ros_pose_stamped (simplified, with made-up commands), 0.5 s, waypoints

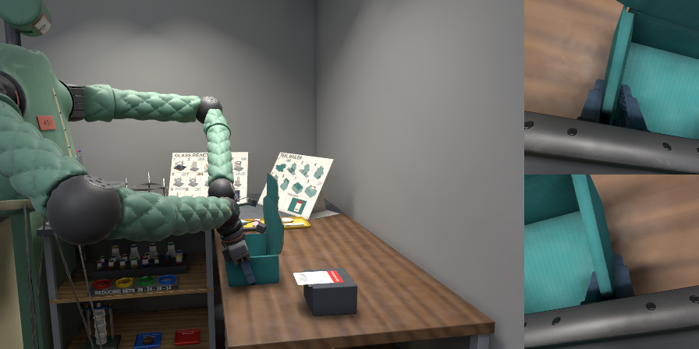R 733 -96 22, 33 6 -94, 16 -99 -1, 9. L 706 116 39, 34 4 -94, 16 -99 1, 22. Base. Camera 790 -1261 503, -2 99 -15, 100 1 -2
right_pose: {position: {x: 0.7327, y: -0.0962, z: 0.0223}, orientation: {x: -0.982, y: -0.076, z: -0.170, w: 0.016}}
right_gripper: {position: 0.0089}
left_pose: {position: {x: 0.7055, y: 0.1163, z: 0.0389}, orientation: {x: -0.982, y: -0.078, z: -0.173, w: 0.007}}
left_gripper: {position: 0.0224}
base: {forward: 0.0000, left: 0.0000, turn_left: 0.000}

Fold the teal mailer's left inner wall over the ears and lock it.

right_pose: {position: {x: 0.7333, y: -0.0977, z: 0.0218}, orientation: {x: -0.982, y: -0.076, z: -0.173, w: 0.017}}
right_gripper: {position: 0.0000}
left_pose: {position: {x: 0.7051, y: 0.1180, z: 0.0385}, orientation: {x: -0.983, y: -0.077, z: -0.165, w: 0.014}}
left_gripper: {position: 0.0083}
